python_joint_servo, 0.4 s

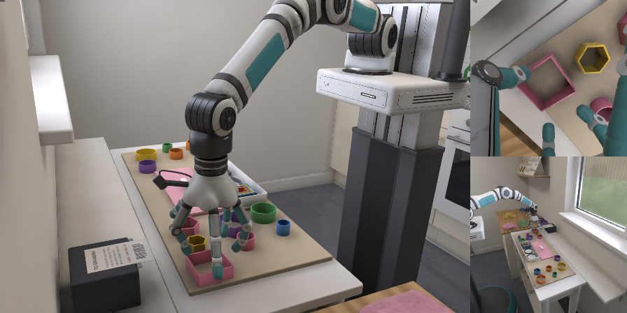R joints -27 70 54 0 56 -155, 685 321 79, -1 0 -100, -100 -4 1, 79, tips 0 -48 146, 113 -36 129, 28 38 147, -28 38 147, -111 -36 131. Torso joints 776. Base. Camera 931 947 496, -40 -85 -34, -91 41 2
arm.servo_j([-0.472, 1.221, 0.947, 0.003, 0.977, -2.709])
arm.gripper.move(0.079)
arm.move_thumb(0.000, -0.048, 0.146)
arm.move_index(0.113, -0.036, 0.129)
arm.move_middle(0.028, 0.038, 0.147)
arm.move_ring(-0.028, 0.038, 0.147)
arm.move_little(-0.111, -0.036, 0.131)
torso.move(0.776)
base.move(0.000, 0.000, 0.000)

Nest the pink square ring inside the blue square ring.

arm.servo_j([-0.473, 1.241, 0.931, 0.004, 0.969, -2.705])
arm.gripper.move(0.087)
arm.move_thumb(0.000, -0.053, 0.146)
arm.move_index(0.112, -0.036, 0.130)
arm.move_middle(0.031, 0.042, 0.147)
arm.move_ring(-0.031, 0.043, 0.147)
arm.move_little(-0.114, -0.037, 0.128)
